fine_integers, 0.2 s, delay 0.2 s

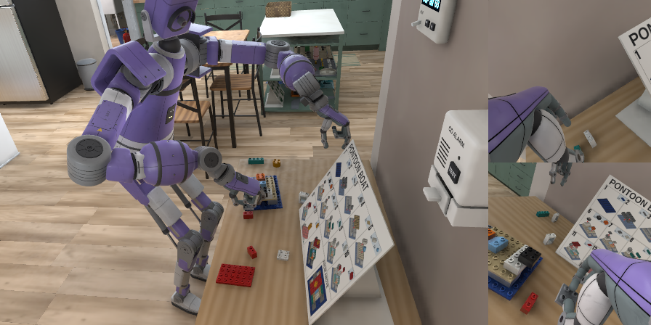R 428 -215 86, -3 6 -100, 91 41 -1, 7, tips 18 31 106, 18 62 108, 6 44 63, -10 43 56. L 627 82 169, 3 -19 -98, -99 -16 0, 26, tips 15 -18 124, 15 -75 125, 7 -43 74, -10 -40 66. Base. Camera 789 -979 761, -37 77 -52, 92 39 -7
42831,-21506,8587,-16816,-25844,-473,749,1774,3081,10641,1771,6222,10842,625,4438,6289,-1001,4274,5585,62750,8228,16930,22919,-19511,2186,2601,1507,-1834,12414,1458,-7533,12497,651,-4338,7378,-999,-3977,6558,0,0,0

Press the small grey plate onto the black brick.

43714,-12871,10509,-16251,-26597,-221,0,1801,3391,10461,1875,5642,10585,627,4442,6284,-999,4278,5578,62750,8232,16932,22914,-19510,2195,2586,1522,-1842,12416,1459,-7573,12493,650,-4344,7394,-1047,-3997,6517,-1,5,1
